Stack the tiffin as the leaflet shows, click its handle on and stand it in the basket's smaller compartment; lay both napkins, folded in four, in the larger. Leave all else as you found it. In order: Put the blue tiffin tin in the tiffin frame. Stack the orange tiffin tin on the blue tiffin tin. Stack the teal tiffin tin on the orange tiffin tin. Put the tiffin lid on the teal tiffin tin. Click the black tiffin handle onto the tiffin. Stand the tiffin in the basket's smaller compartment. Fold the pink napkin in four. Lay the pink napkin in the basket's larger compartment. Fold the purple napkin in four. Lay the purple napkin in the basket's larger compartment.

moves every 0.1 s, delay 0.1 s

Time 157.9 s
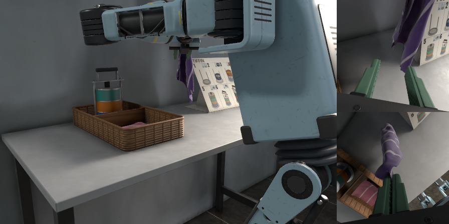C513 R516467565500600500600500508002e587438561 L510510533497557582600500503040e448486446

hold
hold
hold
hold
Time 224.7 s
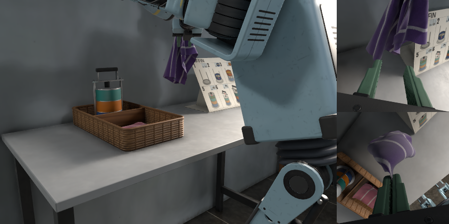C513 R514467571501600500600499509002e585438560 L514497544497558582600500504036e456454451

hold
hold
hold
L498501501500503500494
L497502502500506500500
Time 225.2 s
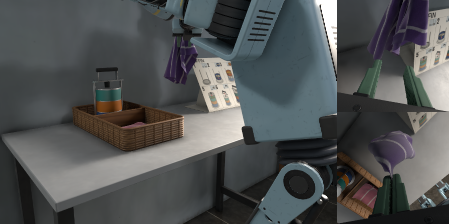C513 R514467571501600500600499509002e585438560 L514497544497558582600500504036e456454451

L494503503500511500500
L491504505500516500500
L489505505499519500500
L490506505499520500500e495498483
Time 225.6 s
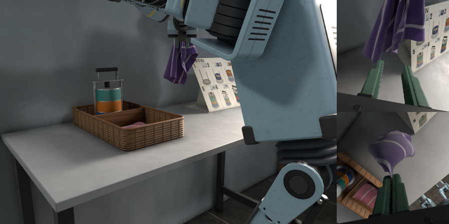C513 R514467571501600500600499509002e585438560 L511498546510558581599501488030e453457446

L491504505500519499500e498494487
L491503504500516499500e501492493
L492503504500515500500e499499496
L492504503500515501500e494517498
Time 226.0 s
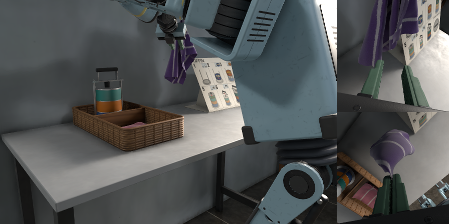C513 R514467571501600500600499509002e585437560 L507500548531558575593499462030e452455440

L492504503500515500500e492530501
L494503502500513500500e494528503
L496502501501510500500e496521502
L499501500501506500500e498511501
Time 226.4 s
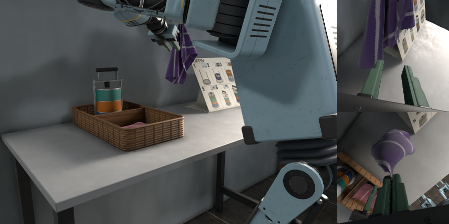C513 R514467571501600500600499509002e585438560 L503502549546558568583500444030e449465441

L500500500
hold
hold
hold
